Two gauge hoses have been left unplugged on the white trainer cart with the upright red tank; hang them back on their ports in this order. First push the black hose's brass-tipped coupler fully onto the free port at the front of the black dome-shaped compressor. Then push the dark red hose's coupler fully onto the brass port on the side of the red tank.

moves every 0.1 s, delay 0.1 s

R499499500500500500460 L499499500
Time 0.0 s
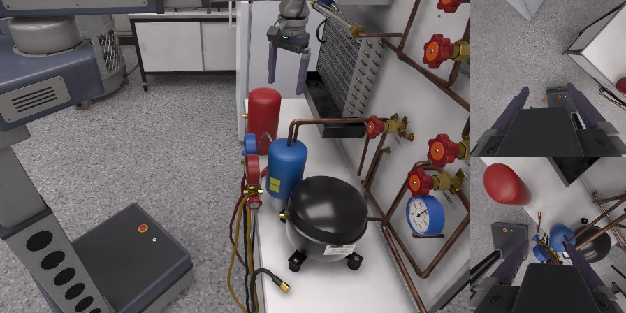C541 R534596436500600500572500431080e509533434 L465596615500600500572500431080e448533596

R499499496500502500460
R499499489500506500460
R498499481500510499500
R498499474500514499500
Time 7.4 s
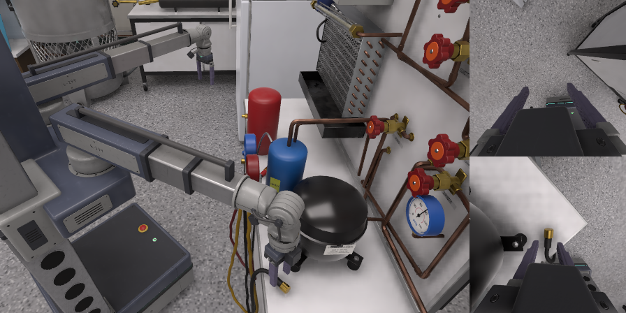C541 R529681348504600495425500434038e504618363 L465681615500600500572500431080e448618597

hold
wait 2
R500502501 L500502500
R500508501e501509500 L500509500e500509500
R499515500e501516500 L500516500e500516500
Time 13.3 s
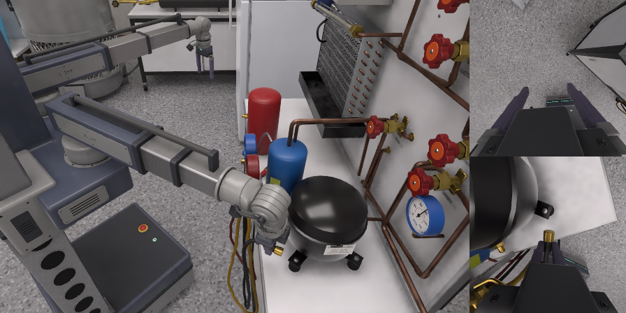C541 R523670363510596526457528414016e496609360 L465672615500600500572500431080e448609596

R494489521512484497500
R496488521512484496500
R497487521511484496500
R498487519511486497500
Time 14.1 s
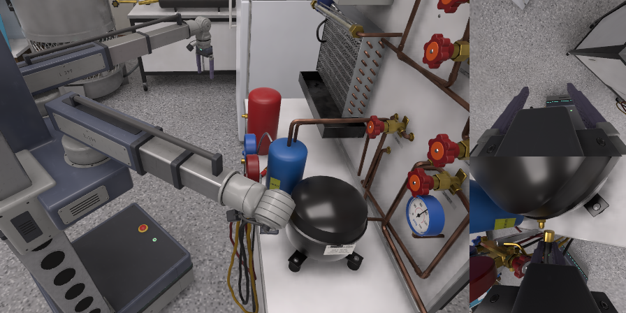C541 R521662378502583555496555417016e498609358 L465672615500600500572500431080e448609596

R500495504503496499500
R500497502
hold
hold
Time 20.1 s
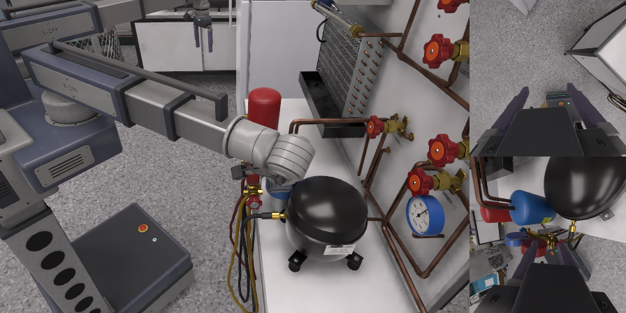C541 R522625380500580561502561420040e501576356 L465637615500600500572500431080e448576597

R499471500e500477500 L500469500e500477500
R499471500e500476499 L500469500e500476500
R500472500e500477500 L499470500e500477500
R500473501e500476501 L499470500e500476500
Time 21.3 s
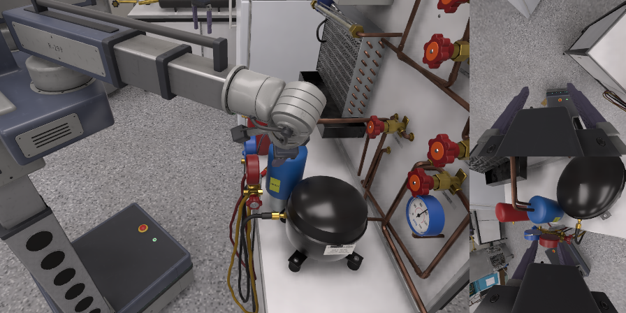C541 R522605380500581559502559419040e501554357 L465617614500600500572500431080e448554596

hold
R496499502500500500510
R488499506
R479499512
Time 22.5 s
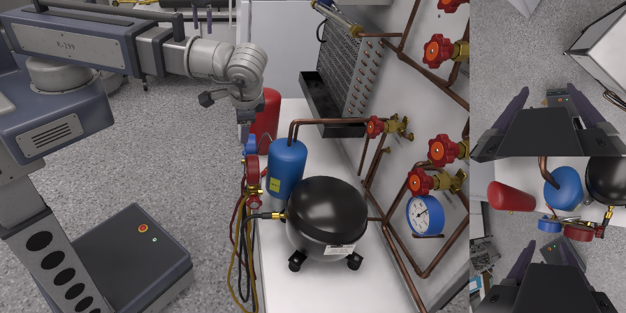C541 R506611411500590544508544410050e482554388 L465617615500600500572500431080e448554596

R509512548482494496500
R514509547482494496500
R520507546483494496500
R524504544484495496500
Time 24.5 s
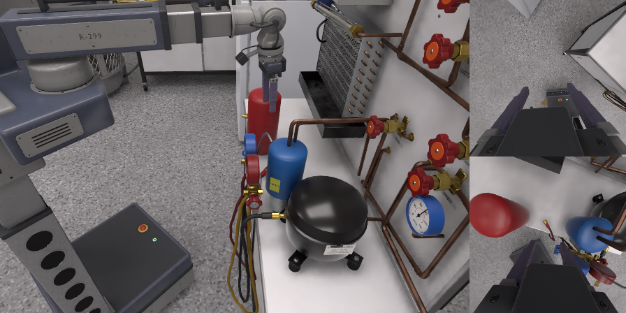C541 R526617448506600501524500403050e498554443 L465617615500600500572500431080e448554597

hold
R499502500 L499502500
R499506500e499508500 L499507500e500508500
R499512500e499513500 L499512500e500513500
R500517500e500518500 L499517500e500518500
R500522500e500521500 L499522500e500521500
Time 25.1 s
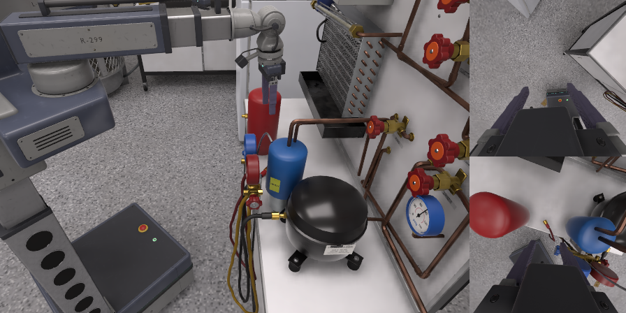C541 R526620448506600501524500403050e498557443 L465620615500600500572500431080e448557596

R499526500e500524500 L500526500e500524500
R499529500e500524500 L500529500e500524500
R499529500e500524500 L500529500e500524500
R500529500e500523500 L499529500e500523500
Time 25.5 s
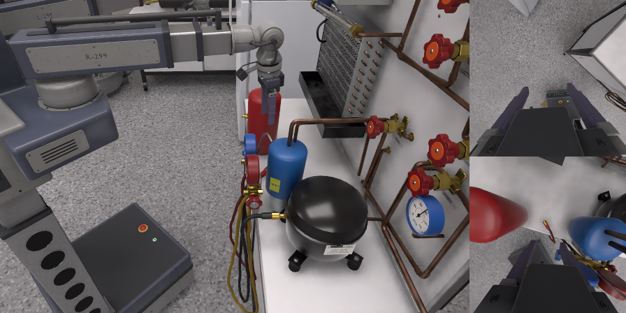C541 R526629448506600501524500403050e498567443 L465629615500600500572500431080e448567597

R499529500e500524500 L499529500e500524500
R499530500e500523500 L499530500e500523500
R499530500e500524500 L499530500e500524500
R500529500e500523500 L499529500e500523500
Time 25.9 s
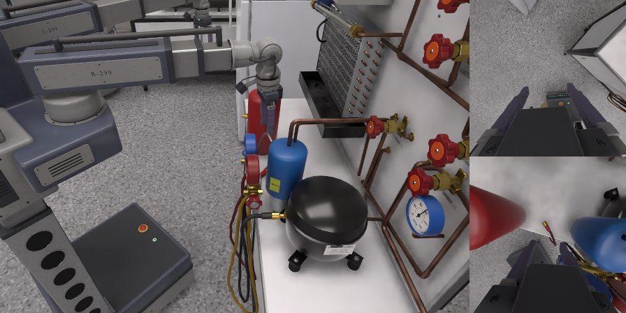C541 R526639448506600501524500403050e498577443 L465639615500600500572500431080e448577597

R500529500e500524500 L500529500e500524500
R500529500e500524499 L500529499e500524500
R499529500e499524499 L500529499e500524500
R499528499e499523499 L499529500e500523500
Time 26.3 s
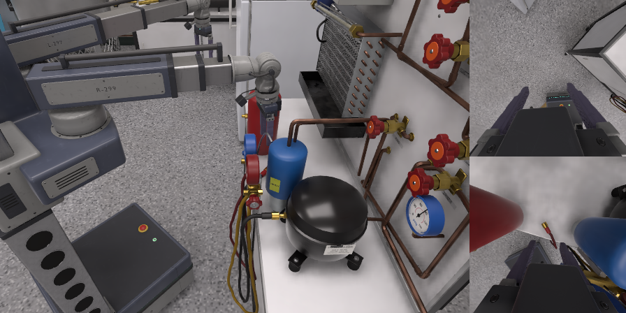C541 R526649449506600501524500403050e498587443 L465649615500600500572500431080e448587597

R499530499e499524500 L499530500e500524500
R500529500e500524500 L499529500e500524500
R500529500e500524500 L500529500e500524500
R499529500e500524500 L500529500e500524500
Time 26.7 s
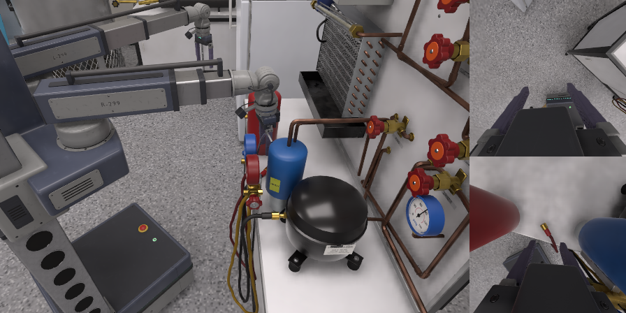C541 R526659448506600501524500403050e498596442 L465659615500600500572500431080e448596596

R499529500e499524500 L500530500e500524500
R499529500e500523500 L499529500e500523500
R500528500e500524500 L499529500e500524500
R500527500e500523500 L499527500e500523500
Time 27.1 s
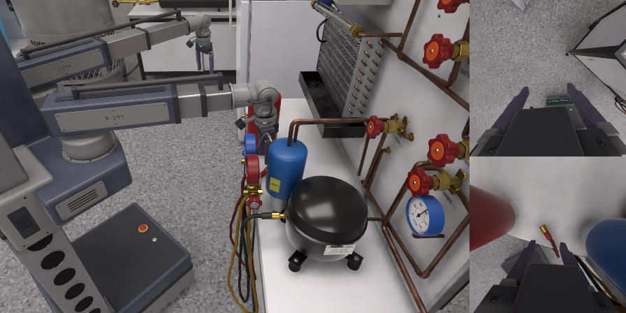C541 R526669448506600501524500403050e498607443 L465669615500600500572500431080e448607596

R500525500e499524500 L499525500e500524500
R499519500e498521500 L500520500e500521500
R499513500e499514500 L500513500e500514500
L500505500
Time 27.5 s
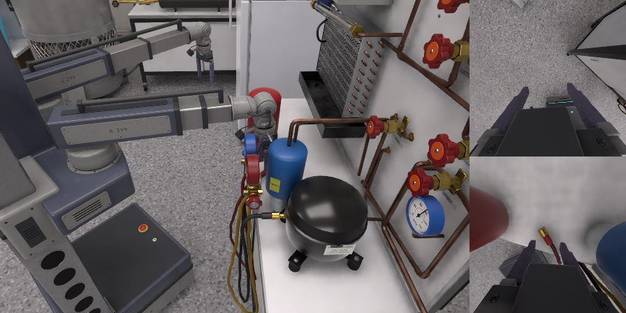C541 R526679448506600501524500403050e498616442 L465679615500600500572500431080e448616596

hold
hold
hold
hold
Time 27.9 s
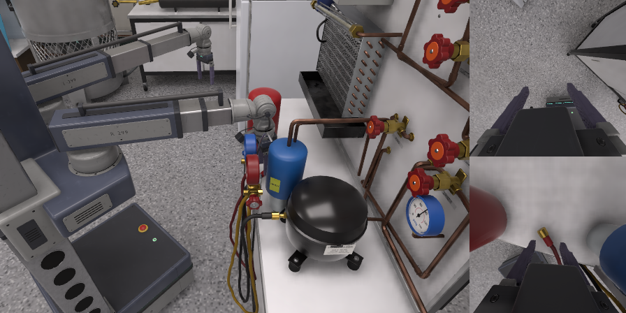C541 R526680448506600501524500403050e498618443 L465680615500600500572500431080e448618597

R500502500e499503500 L499502500e500503500
R500509500e499510500 L499509500e500510500
R499516500e499517500 L499517500e500517500
R499519500e499520500 L500519500e500520500
R499516500e499517500 L500516500e500517500
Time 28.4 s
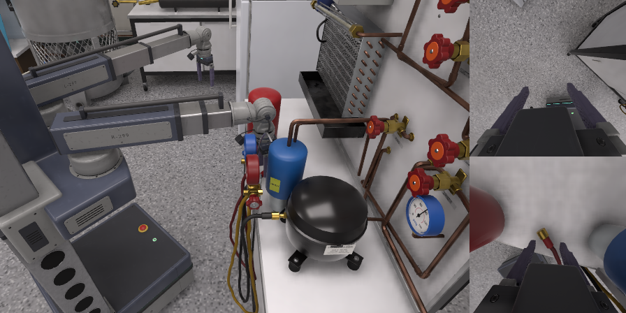C541 R526684448506600501524500403050e498621443 L465684615500600500572500431080e448621596

hold
hold
hold
hold
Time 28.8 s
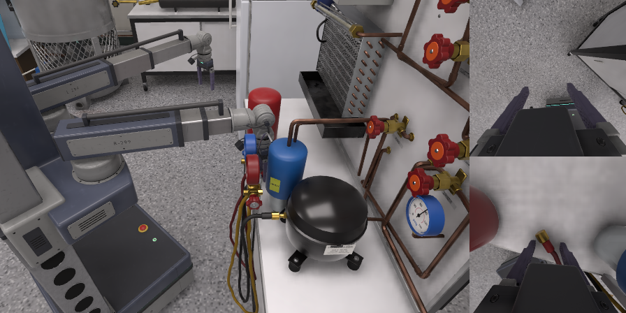C541 R526688448506600501524500403050e498625443 L465688615500600500572500431080e448625597

hold
R501499500500500500494
R502499500500500500460
R501499500500500500460
R500499500500500500460
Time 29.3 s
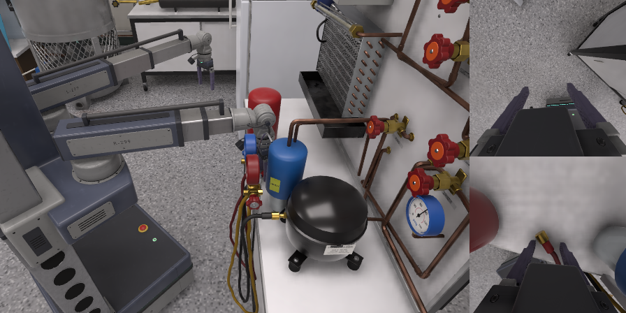C541 R527688448506600501524500403049e498625443 L465688615500600500572500431080e448625597

R499499500500500500460
R499499500500500500464
hold
hold
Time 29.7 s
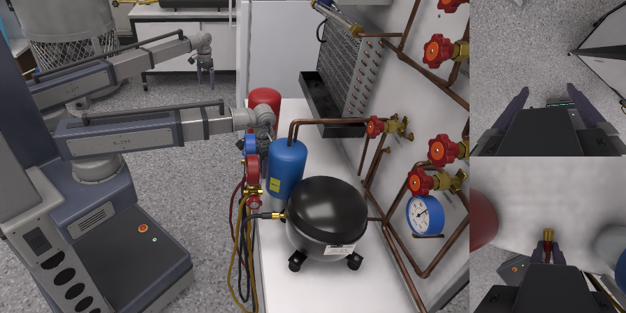C541 R527688448506600501524500403017e498625443 L465688615500600500572500431080e448625597

R500499500
hold
hold
hold
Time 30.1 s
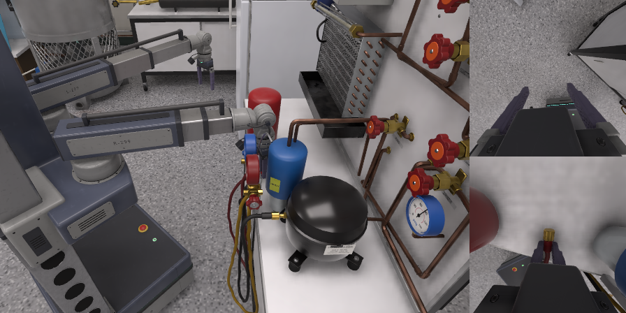C541 R527688448506600501524500403016e498625443 L465688615500600500572500431080e448625597

hold
hold
hold
hold
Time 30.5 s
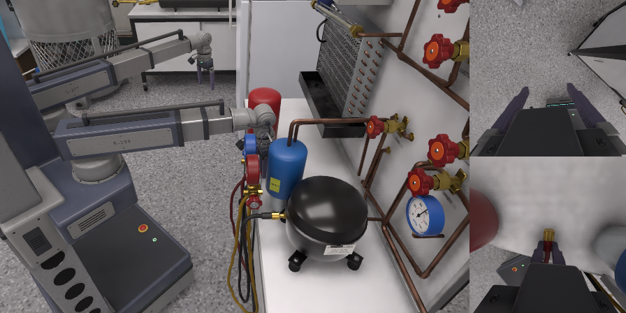C541 R527688448506600501524500403016e498625443 L465688615500600500572500431080e448625597

hold
hold
hold
hold
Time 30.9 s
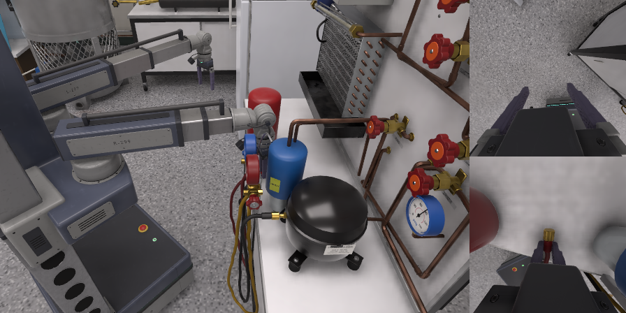C541 R527688448506600501524500403016e498625443 L465688615500600500572500431080e448625597

R500496500e499497500 L499496500e500497500
R500489500e499490500 L499489500e500490500
R499481500e499482499 L499481500e500482500
R499474500e498478499 L500474500e500478500
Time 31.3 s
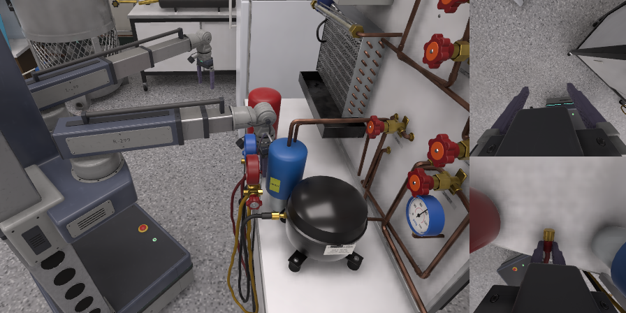C541 R527686448506600501524500403016e499624443 L465686615500600500572500431080e448624596

R499469500e498476499 L500469500e500476500
R499467500e498476499 L500467500e500476500
R499469500e498476499 L499469499e500476500
R500469500500500500500e499477500 L499469499e500477500
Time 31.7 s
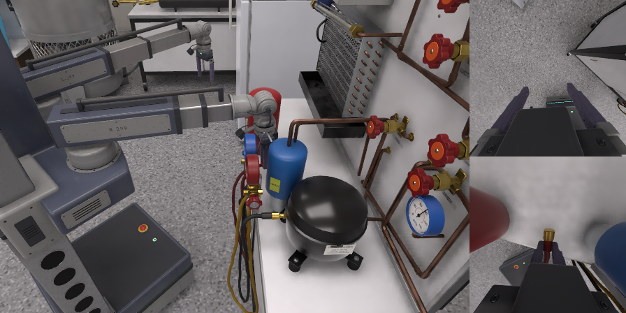C541 R527675448506600501524500403016e498614443 L465676615500600500572500431080e448614597

R500469500e499477500 L499469500e500477500
R499469500e499477500 L500469500e500477500
R499469500e499476500 L500469500e500476500
R499469500e500476500 L500469500e500476500
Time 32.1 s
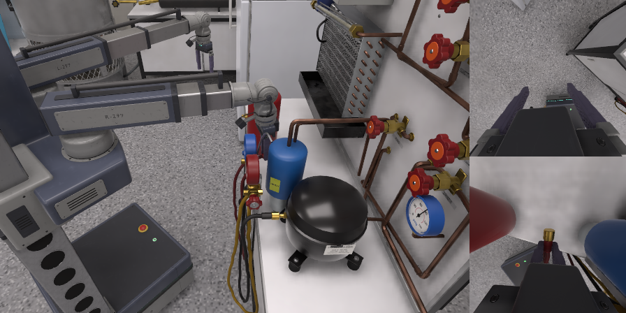C541 R527666449507600501524500403016e498604442 L465666615500600500572500431080e448604596

R499470500e500476500 L499471500e500476500
R499475500e501477500 L499475500e499477500
R500483500e501484500 L499483500e499484500
hold
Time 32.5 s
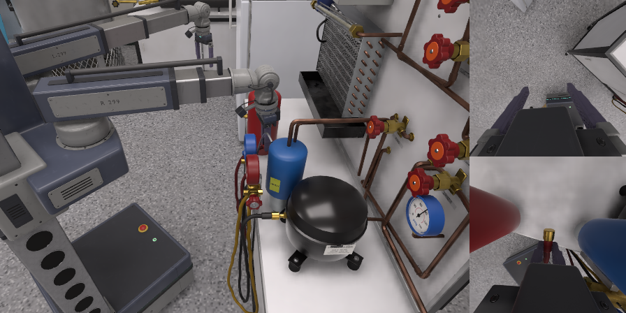C541 R527656449506600501524500403016e498594443 L465656615500600500572500431080e448594596

hold
R499499499
hold
R499498500
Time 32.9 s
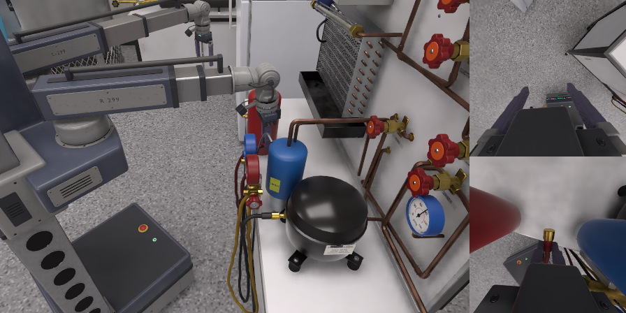C541 R527655448506600501524500403016e498593442 L465655615500600500572500431080e448593596

hold
hold
hold
hold
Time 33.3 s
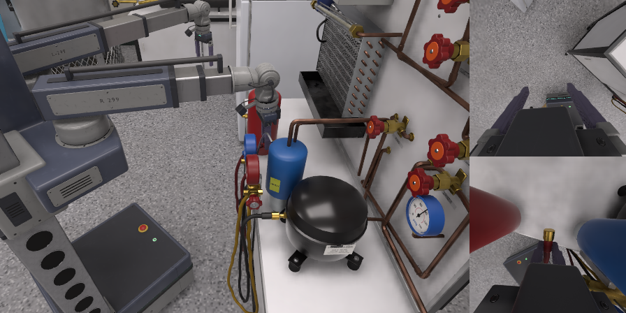C541 R527655449506600501524500403016e498593443 L465655615500600500572500431080e448593596

hold
hold
hold
hold
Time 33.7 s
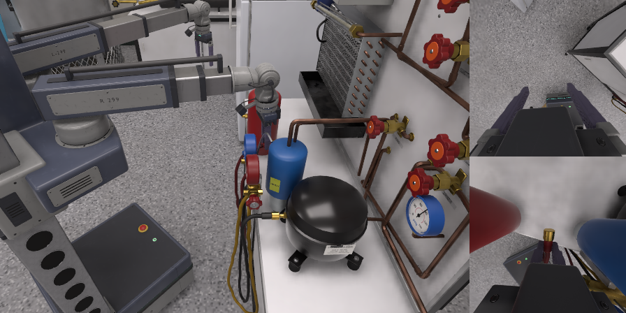C541 R527655449506600501524500403016e498593443 L465655615500600500572500431080e448593596

hold
hold
R490498503501501501500
R480498508502502501500
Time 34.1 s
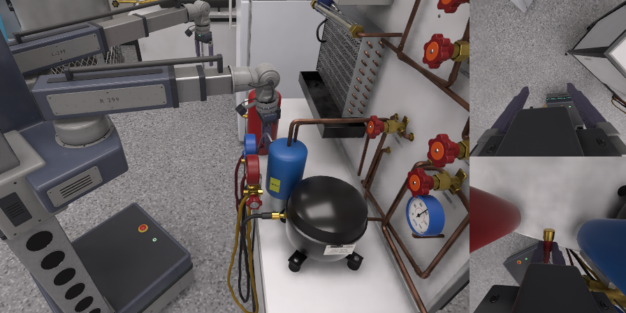C541 R527655449506600502524500403016e498593443 L465655615500600500572500431080e448593596

R468498515504503502500
R461498522505504502500
R457498529506504503500
R457497535507505504500
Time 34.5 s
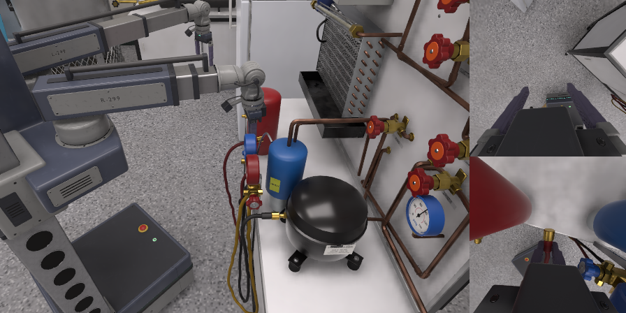C541 R514655456504600507519506402016e488593444 L465655615500600500572500431080e448593596

R460497541508506504500
R465496544508506504500
R474496544508505504500
R483496541507505504500
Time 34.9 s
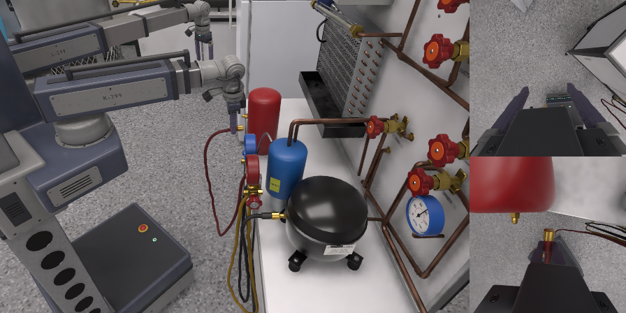C541 R498655472500599517511517402016e476593452 L465655615500600500572500431080e448593596

R492496535507505504500
R498496529506504503500
R502496520505503502500
R503497513503502501500
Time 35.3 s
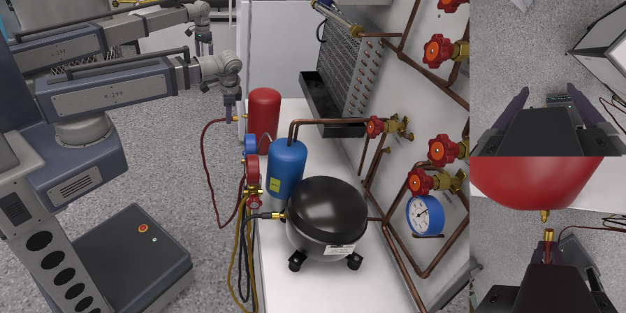C541 R496653486497597525504525403016e474593459 L465655615500600500572500431080e448593596

hold
R500498502
hold
hold
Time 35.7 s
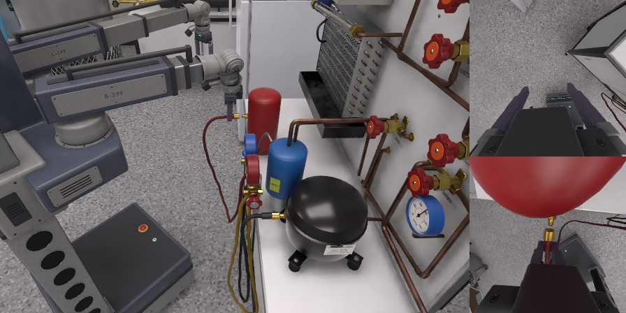C541 R496653488497596527503527404016e476593460 L465655615500600500572500431080e448593596

hold
hold
hold
hold
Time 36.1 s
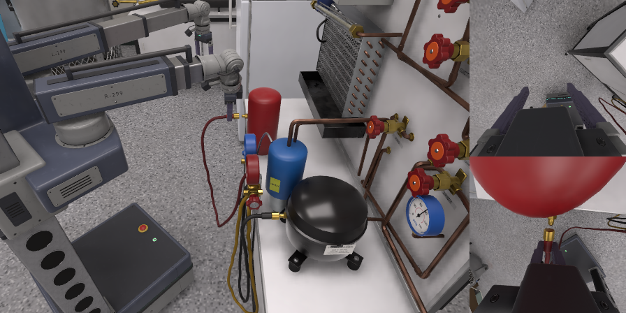C541 R496653488497596527503527404016e476593460 L465655615500600500572500431080e448593596

hold
hold
hold
hold
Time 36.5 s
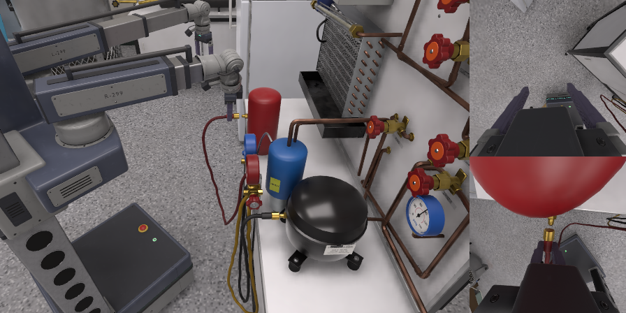C541 R496653488497596527503527404016e476593460 L465655615500600500572500431080e448593596

hold
R502498499
R504498498
R506498499501501501500
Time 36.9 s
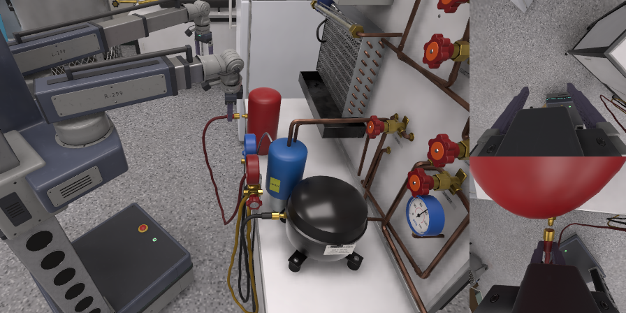C541 R497653488497596527503527404016e476593460 L465655615500600500572500431080e448593596

R506498500
R507499500500500500500
R509499500
R511499500500501498500
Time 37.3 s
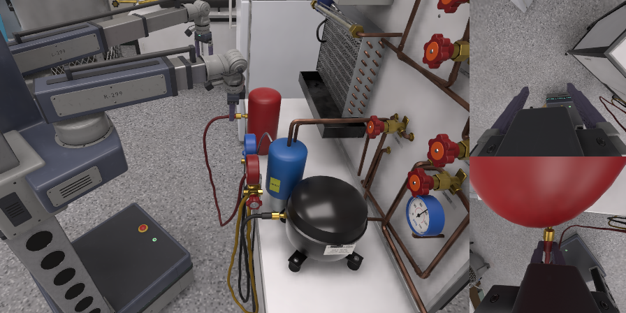C541 R498653488495596527502528404016e478593460 L465655615500600500572500431080e448593596

R514499500500501497500
R515500500500501496500
R515500500 L501499500
hold
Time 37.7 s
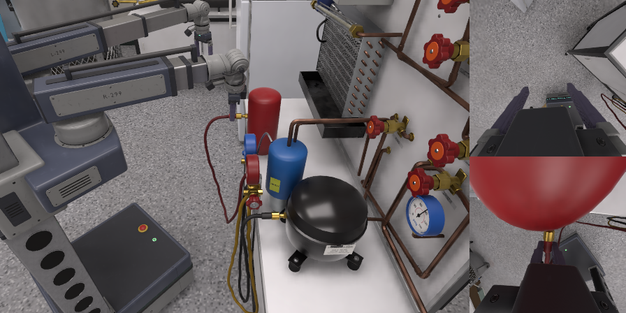C541 R499653488495596527502527404016e480593460 L464655615500600500572500431080e448593596

R514500500
hold
hold
hold
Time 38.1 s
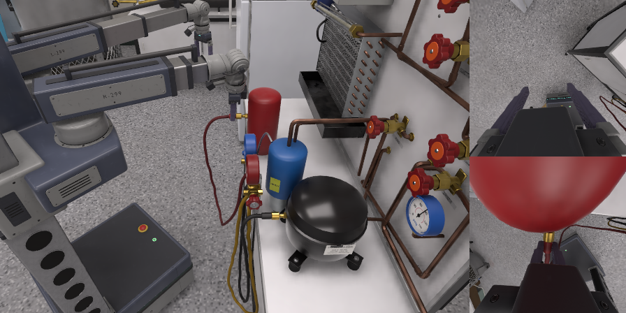C541 R499653488495596527502528404016e480593460 L464655615500600500572500431080e448593597

R508500500
R504500500501501496500
R500499500501501497500
R497499500501501498500
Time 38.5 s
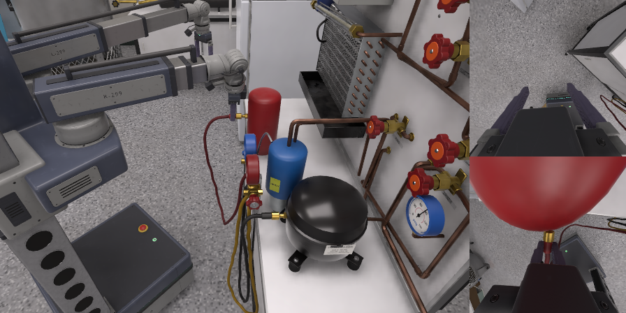C541 R499653488496596528502528404016e479593460 L465655615500600500572500431080e448593597

L500499500
hold
L500499499
L499499499
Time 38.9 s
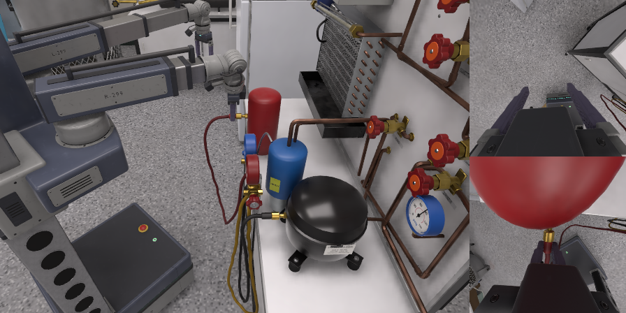C541 R499653488498596529502529404016e478593459 L465655615500600500572500431080e448593597

hold
R497499500500500500524
hold
R498499500
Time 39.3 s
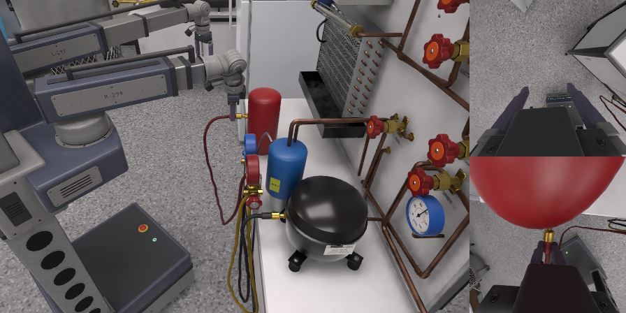C541 R499653488498596529502529404018e478593459 L465655615500600500572500431080e448593596

hold
R500499499 L500499500
hold
R500499498
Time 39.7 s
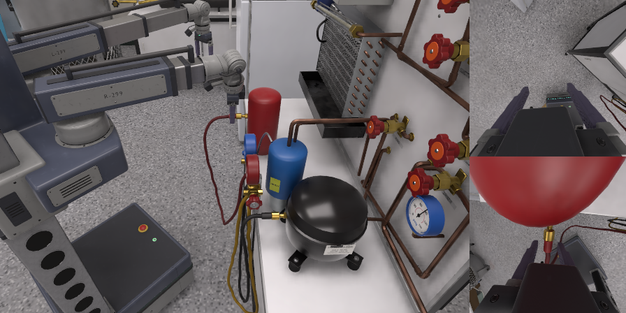C541 R499653488498596529502529404040e477593459 L465655615500600500572500431080e448593596

hold
hold
hold
R499498500 L499498500
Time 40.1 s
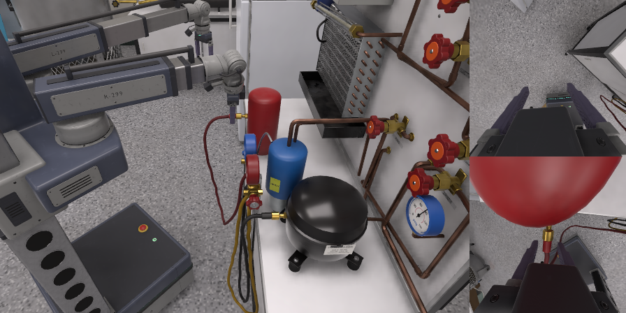C541 R499653488498596529502529404040e477593459 L465655615500600500572500431080e448593596

R499493500e499494500 L500493500e500494500
R499485500e499486500 L500485500e500486500
R500476500e500480499 L500476500e500480500
R500470500e500476497 L499470499e499476500
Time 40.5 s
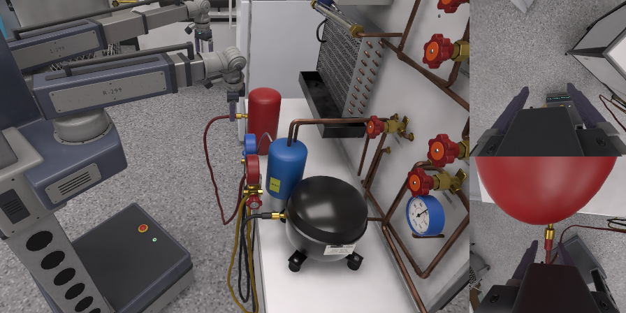C541 R499649488498596529502529404040e477590459 L465652615500600500572500431080e448590597

R500469500e500476497 L499469499e499476500
R499470500e499477498 L499469500e500477500
R499471500e499477499 L500470500e500477500
R499470500e499476499 L500469500e500476500
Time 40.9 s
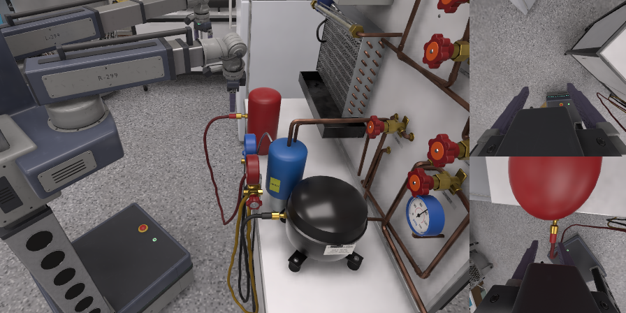C541 R499639488498595530502530405040e477580458 L465642615500600500572500431080e448580596

R500474500e499477501 L500472500e500477500
R500480500e500480502 L499479500e500480500
hold
hold
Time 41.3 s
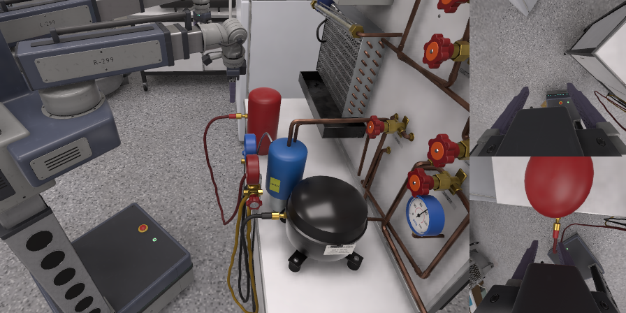C541 R499630488498596529502529404040e477571459 L465633615500600500572500431080e448571597

hold
hold
R499499499
hold
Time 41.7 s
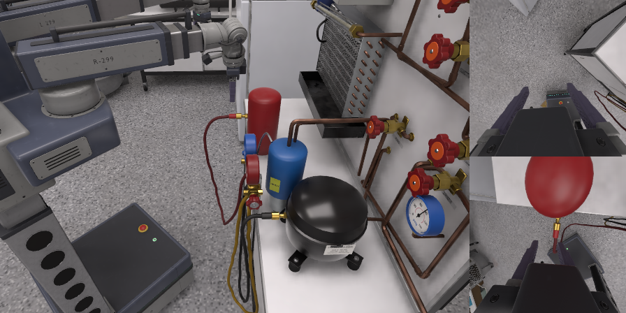C541 R499630488498596529502529404040e477570459 L465633615500600500572500431080e448570596

hold
hold
hold
hold
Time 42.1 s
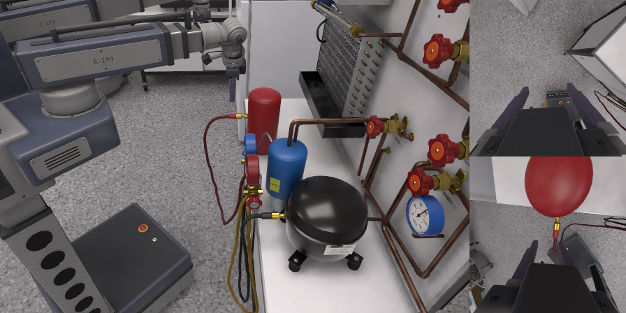C541 R499630488498596529502529404040e477570459 L465633615500600500572500431080e448570596

hold
